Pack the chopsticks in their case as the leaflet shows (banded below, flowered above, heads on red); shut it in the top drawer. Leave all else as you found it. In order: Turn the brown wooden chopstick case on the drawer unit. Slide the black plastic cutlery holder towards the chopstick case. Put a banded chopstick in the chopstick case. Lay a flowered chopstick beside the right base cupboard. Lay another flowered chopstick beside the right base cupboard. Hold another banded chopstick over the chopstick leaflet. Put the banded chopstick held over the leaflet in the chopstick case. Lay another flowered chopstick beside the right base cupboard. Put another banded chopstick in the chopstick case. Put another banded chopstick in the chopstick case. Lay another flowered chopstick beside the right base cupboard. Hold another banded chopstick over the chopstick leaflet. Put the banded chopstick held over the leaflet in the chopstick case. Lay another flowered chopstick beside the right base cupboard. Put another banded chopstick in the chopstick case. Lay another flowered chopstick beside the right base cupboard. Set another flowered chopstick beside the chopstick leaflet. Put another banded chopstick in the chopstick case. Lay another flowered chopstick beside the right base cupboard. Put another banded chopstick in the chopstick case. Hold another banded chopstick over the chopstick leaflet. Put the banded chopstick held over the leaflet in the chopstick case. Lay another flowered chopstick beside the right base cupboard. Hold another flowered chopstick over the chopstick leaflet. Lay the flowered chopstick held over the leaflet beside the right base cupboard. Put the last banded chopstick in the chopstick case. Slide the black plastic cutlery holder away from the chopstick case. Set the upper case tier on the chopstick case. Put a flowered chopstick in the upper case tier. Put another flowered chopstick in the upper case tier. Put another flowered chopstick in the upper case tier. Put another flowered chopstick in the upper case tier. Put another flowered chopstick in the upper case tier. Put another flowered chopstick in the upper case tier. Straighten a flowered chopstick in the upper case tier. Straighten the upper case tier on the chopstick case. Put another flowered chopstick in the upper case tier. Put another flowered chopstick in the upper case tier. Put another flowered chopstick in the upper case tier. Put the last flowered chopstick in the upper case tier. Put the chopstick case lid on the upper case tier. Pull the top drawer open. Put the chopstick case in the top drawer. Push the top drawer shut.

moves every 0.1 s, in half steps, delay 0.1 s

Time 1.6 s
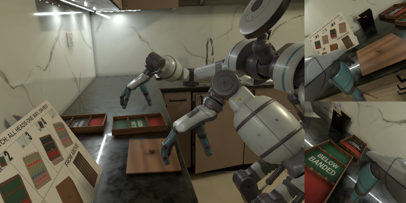C516 R476597585500600501402500480119t521486652i530630654m506630655e563582679 L525597438500600500598500519119t521513652i530370654m506370654e622609381

hold
R500496500 L500496500
R500486500e501480504 L500486500e500484498
R500472500e503462505 L500474500e504470499
R500460500e503448505 L500460500e506456499
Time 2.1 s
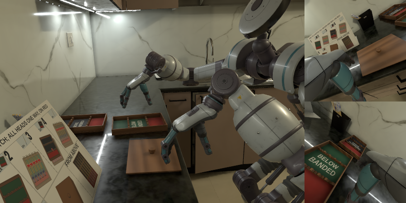C516 R476595585500600501402500480119t521486652i530630654m506630655e563581680 L525595438500600500598500519119t521513652i530370654m506370654e622608381

R502452500e504444503 L500452500e504450499
R500444500500500502500e502442502 L500444498500500502500e498446498
R498442500e500446502 L500442500e496450497
R500448500e500452500 L500450500e496452499
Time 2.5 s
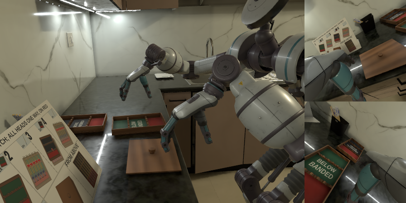C516 R476585585500600501402500480119t521486652i530630654m506630655e563569680 L525584438499600500598501519119t521513652i530370654m506370654e622598380

R500454500e500454500 L500454500e498454500
R500460500e502456500 L500460500e502458500
R500456500e502456500 L500458500e502456500
R500458500e504456501 L500460500e504456501
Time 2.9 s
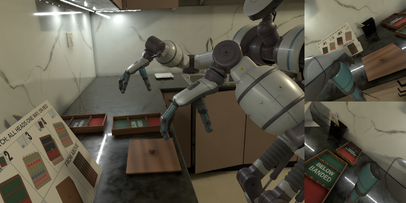C516 R476575585499600501402500480119t521486652i530630654m506630655e563559680 L525575438499600500598501519119t521513652i530370654m506370654e622588380

R500458500e502454500 L500458500e504456501
R500458500e502454500 L500456500e502456500
R500456500e502454500 L500456500e502456500
R500458500e504454501 L500458500e504456501
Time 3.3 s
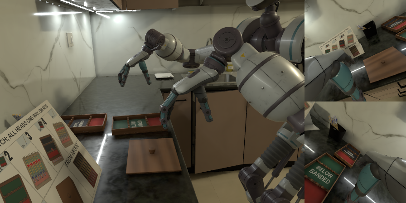C516 R476566585500600501402500480119t521486652i530630654m506630655e564550680 L525565438499600500598501519119t521513652i530370654m506370654e622579380

R500458500e504454501 L500458500e506454501
R500458500e504452499 L500456500e506452501
R500456500e504450499 L500456500e506450501
R500462500e506450501 L500462500e510452502
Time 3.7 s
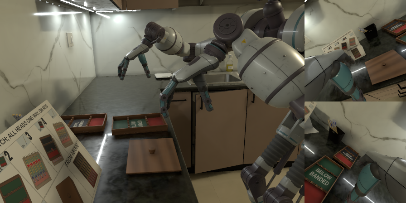C516 R476557585499600501402500480119t521486652i530630654m506630655e564540680 L525556438499600500598501519119t521513652i530370654m506370654e623569381

R500474500e510454502 L500474500e516458503
R500488500500500498500e508466501 L500488500500500498500e516470503
R500498500 L500498500
hold
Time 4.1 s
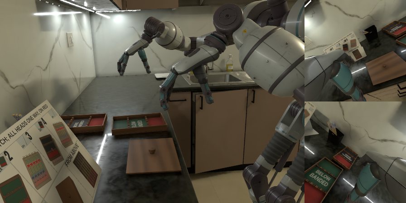C516 R476552585500600501402500480119t521486652i530630654m506630655e566531680 L525552438500600500598500519119t521513652i530370654m506370654e625561381

R500502500 L500500500
hold
hold
E501496
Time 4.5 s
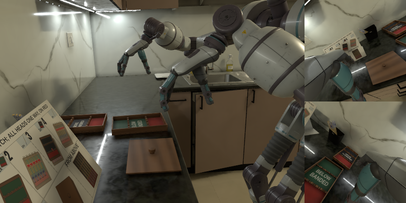C516 R476553585500600501402501480119t521486652i530630654m506630655e566531680 L525552438500600500598500519119t521513652i530370654m506370654e626560381

E503479
E506456
E507441
E506448
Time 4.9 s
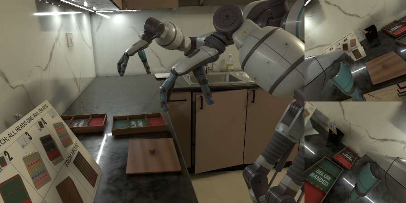C516 R476553585500600501402501480119t521486652i530630654m506630655e566531680 L525552438500600500598500519119t521513652i530370654m506370654e626560381

hold
hold
hold
hold
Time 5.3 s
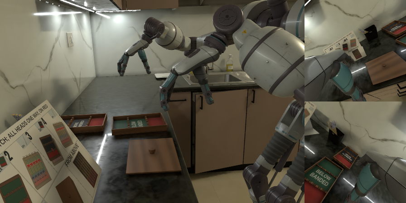C516 R476553585500600501402500480119t521486652i530630654m506630655e566531680 L526552438500600500598500519119t521513652i530370654m506370654e626560381

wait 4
Li501500500m501500500
Li503500500m502500500
Lm503500500
Li503499500
hold
hold
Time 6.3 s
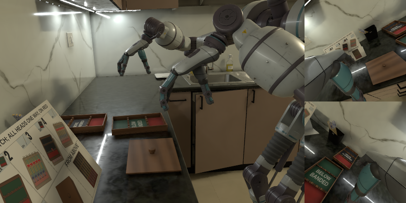C516 R476553585500600501402500480119t521486652i530630654m506630655e566531680 L526552438500600500598500519119t521514652i533370654m509370654e626560381

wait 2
L500500502
L494502507502500500500
L484506517504500501500
L474510527506500499500e473506513
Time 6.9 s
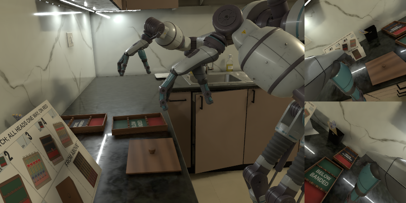C516 R476553585500600501402500480119t521486652i530630654m506630655e566531680 L525552439500600501598500519119t521514652i534370654m509370654e625561381

L465514542509502498500e462504515
L458518555509502498500e453506521
L450520567510502500500e443510529
L443520580512502500500e434508534
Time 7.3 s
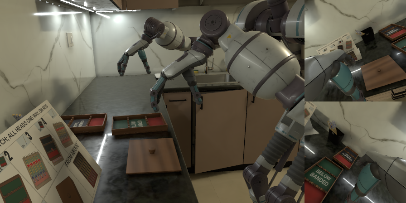C516 R476553585500600501402501480119t521486652i530630654m506630655e566531680 L517556449501600507598497518119t521514652i534370654m509370654e618562385

L440522596513504498500e425506538
L437522608511504498500e416500544
L435520619510506500500e410494549
L437520630508506500500e407488555
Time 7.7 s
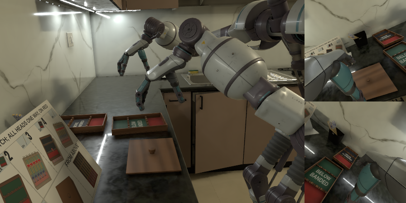C516 R476553585500600501402501480119t521486652i530630654m506630655e566531680 L505560470503599514599494515119t521514652i534370654m509370654e602563393

L440520637506506499500e405482558
L445518640504508501500e404474562
L451520641502508500500e407468565
L457518640500506502500e409460567
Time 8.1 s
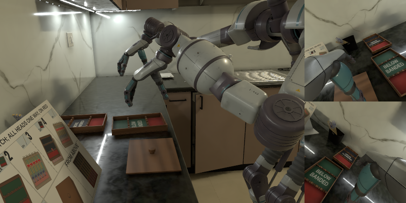C516 R476553585500600501402501480119t521486652i530630654m506630655e566531680 L493564498506598517599492510119t521514652i534370654m509370654e581559405

L464518636495506503500e415452566
L470520627493506505500e421450566
L473518615493506507500e428446563
L479520602493506507500e437448561
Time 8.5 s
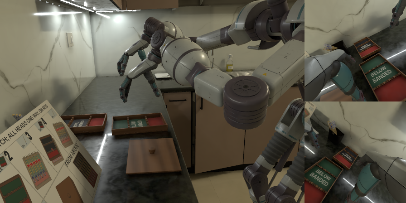C516 R476553585500600501402501480119t521486652i530630654m506630655e566531680 L486568525505599512600494506119t521514652i534370654m509370654e563549420

L482518590491504506500e443448560
L483516576490502508500e452450554
L485516562492502509500e462456545
L488514549493502507500e470462537
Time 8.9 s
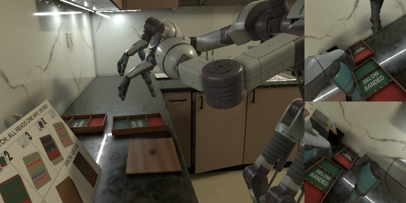C516 R476553585500600501402501480119t521486652i530630654m506630655e566531680 L481572542501600505600499504119t521514652i534370654m509370654e551539432

L490510537493502505500e476468530
L492508527495502505500e483476523
L494504517e491484514
L498502508
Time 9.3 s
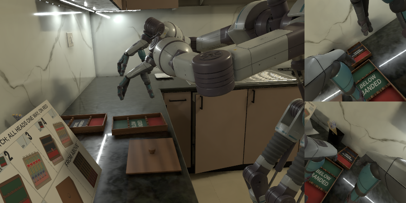C516 R476553585500600501402500480119t521486652i530630654m506630655e566531680 L479575549498600500600502502119t521514652i534370654m509370654e545532439

hold
hold
hold
hold
L500520500t500497501i500504501m500503500
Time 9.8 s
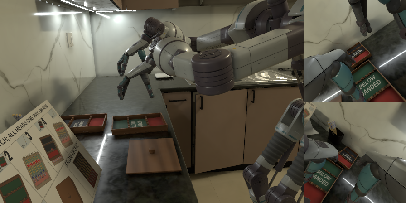C516 R476553585500600501402500480119t521486652i530630654m506630655e566531680 L479575550497600500600503502119t521514652i534370654m509370654e545531440

L500540500498502502500t500496501i500502501m500502500
L500554498t500486504i499507502m500508501
L500550500t500499500i500501500m500502500e506522499
L500546498e506518499
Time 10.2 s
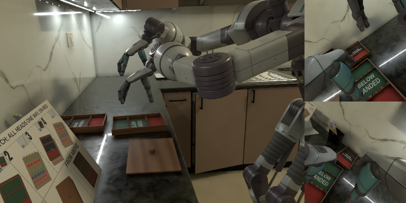C516 R476553585500600501402500480119t521486652i530630654m506630655e566531680 L479581550497600499600503501115t522509653i534373655m509373655e546534440

L500540500e506516499
L500530500
L500522500
L500514500
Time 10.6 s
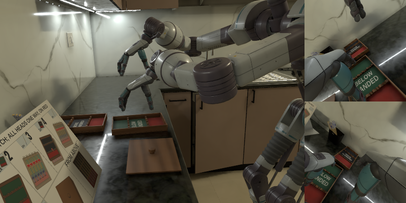C516 R476553585500600501402500480119t521486652i530630654m506630655e566531680 L479590550497600499600503501116t521510653i534374654m509374655e547538440

L500510500
L500506500
hold
hold
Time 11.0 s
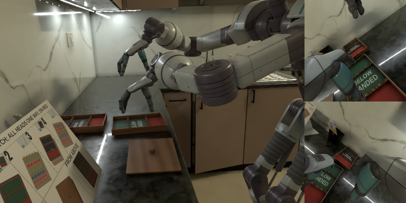C516 R476553585500600501402500480119t521486652i530630654m506630655e566531680 L479592550497600499600503501116t521510653i534374654m509374655e548539440

L498536498
L498568498e510530500
L500572498
L498546500
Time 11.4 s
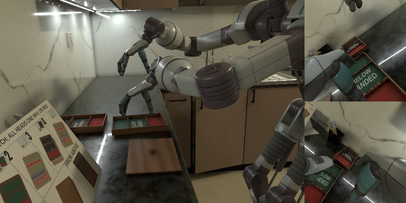C516 R476553585500600501402500480119t521486652i530630654m506630655e566531680 L479599549497600499600503501116t521510653i534374654m509374654e549543441

L500530498
L500524498
L500516500
L500518500
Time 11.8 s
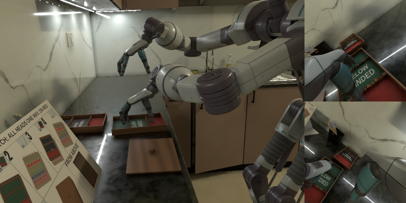C516 R476553585500600501402500480119t521486652i530630654m506630655e566531680 L479606549497600499600503501116t521510653i534374654m509374654e550546441

L500516500
L500512500
hold
Lt500499501
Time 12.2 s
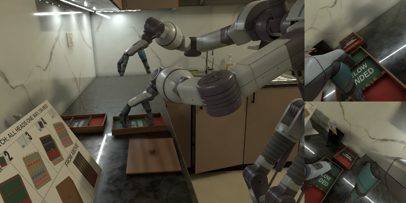C516 R476553585500600501402500480119t521486652i530630654m506630655e566531680 L479609549497600500600503501117t521511652i534374654m509374654e551548441

hold
hold
L500504500
L500500500
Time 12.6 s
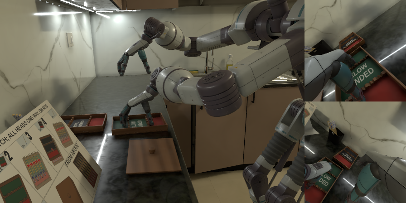C516 R476553585500600501402500480119t521486652i530630654m506630655e566531680 L479609549497600500600503501116t521510653i534374654m509374654e550548441

Lt501500500
hold
hold
Lt500497500i500504500m500504500
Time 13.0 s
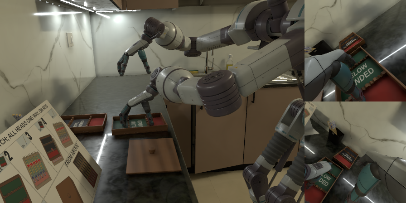C516 R476553585500600501402500480119t521486652i530630654m506630655e566531680 L479609549497600500600503501116t521510653i534374654m509374654e550548441

Lt500494500i500506500m500505500
L500502500m500505500
Lt500493500i500505500m500505500
Lt501492501i500506500m500505500
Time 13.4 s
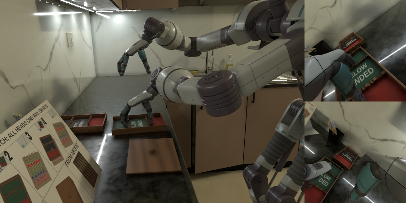C516 R476553585500600501402500480119t521486652i530630654m506630655e566531680 L479609549497600500600503501108t521507652i534379654m509379654e550548441

Lt501491501i500501500m500505500
Lt500491501m500505500
Lm500505500
Lt500496501i500502501m501500500
Lt501486502i500508501m500506500
Lt501474502i499514502m500512500
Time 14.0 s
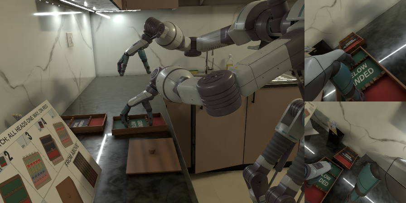C516 R476553585500600501402500480119t521486652i530630654m506630655e566531680 L479609549498600500600502501101t521503653i534380654m509383654e550548441

Lt502464500i499518501m500517499
hold
hold
L500492500e497490495
L500480500
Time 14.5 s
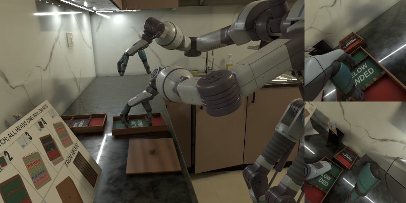C516 R476553585500600501402500480119t521486652i530630654m506630655e566531680 L479608549498600500600502502097t521501653i534382655m509384655e550548441

L500470500
L500466502500502500500
L499454504497514495500
L499446506492524488500e482450498
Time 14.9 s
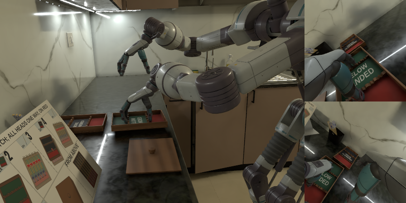C516 R476553585500600501402500480119t521486652i530630654m506630655e566531680 L479603549498600499600502500097t521501653i534382655m509384655e549545441

L496444507491532484500e480442500
L496446509491534484500e481446502
L498452510493536484500e485456501
L500456510495536485500e487460502
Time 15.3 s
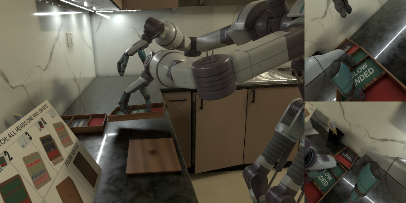C516 R476553585500600501402501480119t521486652i530630654m506630655e566531680 L479592551507599492597492478097t521501653i534382655m509384655e546535441

L500462508498538487500e492468500
L500468508500538488500e494476499
L499476506500538490500e496484499
L500484508502538490500e496490501
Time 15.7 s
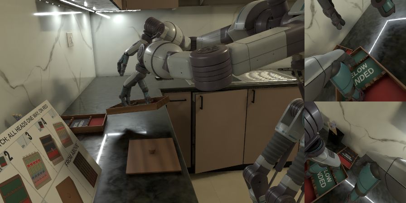C516 R476553585500600501402500480119t521486652i530630654m506630655e566531680 L479585552513598487586483453097t521501653i534382655m509384655e544528441

L500490508504538493500e498496500
L500498508505538495500e502504498
L501508506509538498500e505514497
L503514507511538498500
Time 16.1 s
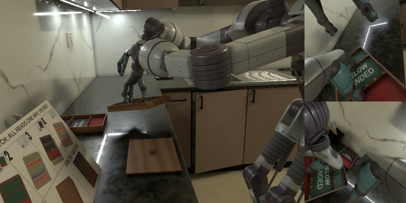C516 R476553585500600501402500480119t521486652i530630654m506630655e566531680 L479584554513598485569481430097t521501653i534382655m509384655e543527441

L503524507510538500500
L503530507512538502500
L503544505513536505500
L504554503515534507500
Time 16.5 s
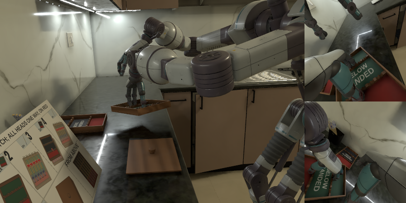C516 R476553585500600501402500480119t521486652i530630654m506630655e566531680 L480589555508599490547487413097t521501653i534382655m509384655e545532440

L505564505516534509500
L504566503516530511500e524554493
L504556503513520509500e519540496
L502536500
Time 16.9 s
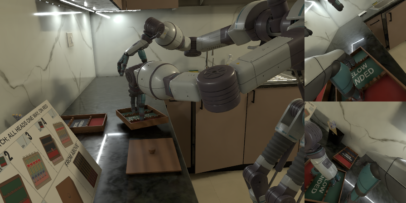C516 R476553585500600501402500480119t521486652i530630654m506630655e566531680 L480602557500600500526500404097t521501653i534382655m509384655e550544439

L502522502502502502500
L502520502
L502518500
L500516498
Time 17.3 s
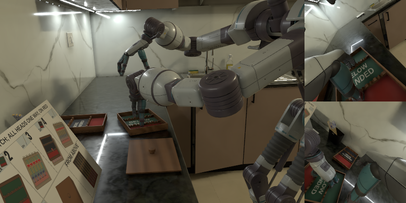C516 R476553585500600501402500480119t521486652i530630654m506630655e566531680 L480608557498600502524502403097t521501653i534382655m509384655e551548439

hold
hold
hold
hold
L500510498t501475500i499513501m499512499
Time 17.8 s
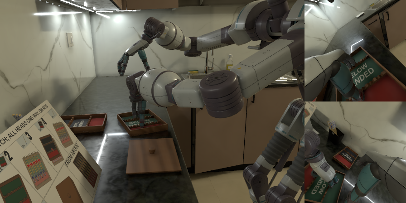C516 R477553585500600501402500480119t521486652i530630654m506630655e566531680 L480608557498600502524502403099t521502653i534381654m509384654e552548439

Lt500491501i500504501m500504500
Lt500501500i500499500m500499500
hold
Li500499500m500499500
Lt500500501i500499500m500499500
Lt500502500i500497500m500497500
Lt500506500i500495500m500491500
Lt500508499i500494500m500488500
Lt501508498i500497500m500488500
Lt501505498m500491500
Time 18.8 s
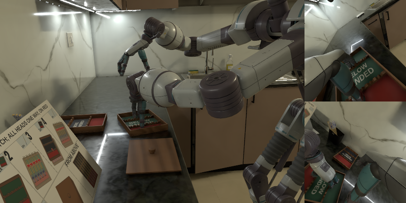C516 R476553585500600501402500480119t521486652i530630654m506630655e566531680 L480609557498600502525502403112t521509653i534374654m509377654e552548439

L500506500m500495500
hold
hold
L500494500t500499500m500500501
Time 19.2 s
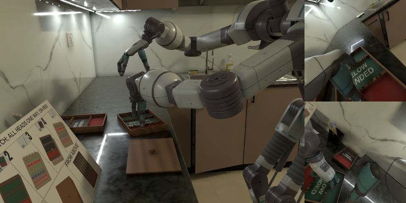C516 R476553585500600501402500480119t521486652i530630654m506630655e566531680 L480609557498600502524503403119t522513651i534374654m509369654e552549439

L500482500t500497500m500501500
L500468500t500496501m500504500
L500462500t500498502m500504500
L500450500m500503500e489472494
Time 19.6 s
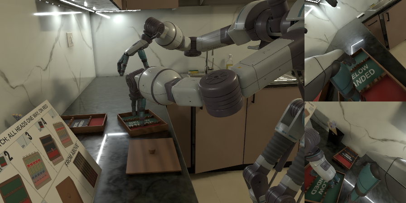C516 R476553585500600501402500480119t521486652i530630654m506630655e566531680 L480604557498600502524502403117t522510652i534374654m509371654e551547439

L500440500t500500501e487466493
L500440500e489468494
L500448500e491474496
L500462500e494480499
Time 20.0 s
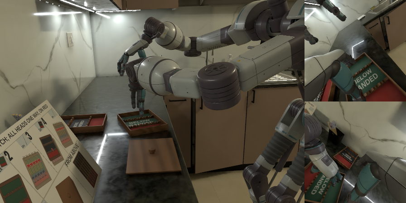C516 R476553585500600501402500480119t521486652i530630654m506630655e566531680 L480593557498600502524502403116t522510653i534374654m509373654e549541437

L500470500e496486499
L500482500e496490499
L500492500
hold
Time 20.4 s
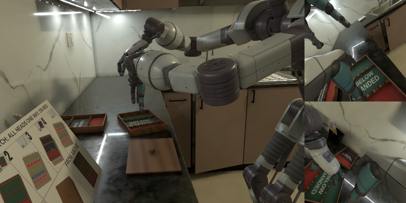C516 R476553585500600501402501480119t521486652i530630654m506630655e566531680 L480588557498600502524502403116t522510653i534374654m509373654e548538437

L500496500
hold
L500500500
hold
B500498500
B500495500
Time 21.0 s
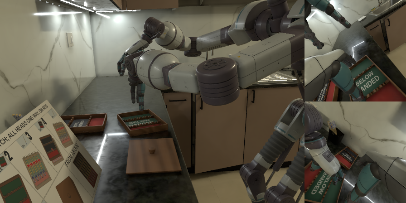C516 R476553585500600501402500480119t521486652i530630654m506630655e566531680 L480587557498600502524502403116t522510653i534374654m509373654e548538437

B500491500
B500487500
B500483499
B500480499
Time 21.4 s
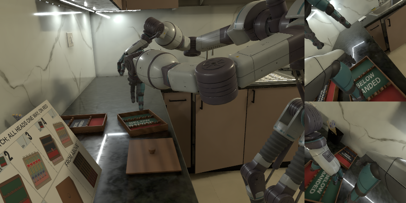C516 R476553588500600501402500480119t521486652i530630654m506630655e565531683 L479587560498600502524502403116t522510653i534374654m509373654e548538440

B500476499
B501473500
B501470499
B500468499
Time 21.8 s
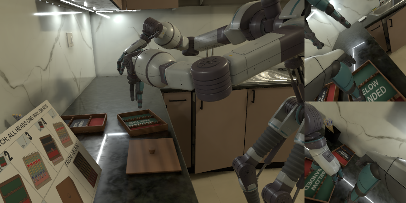C516 R474553597500600501402500481119t521486652i530630654m506630655e564531693 L478587570498600502524502403116t522510653i534374654m509373654e545538450

B500466499
B500464499
B501462499
B500461499
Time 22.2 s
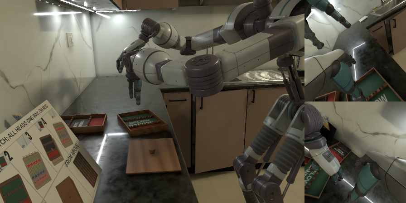C516 R471553612500600501402500481119t521486652i530630654m506630655e561531707 L475587584498600502524502403116t522510653i534374654m509373654e542538463

B500460499
B500459499
B501459499
B501460499
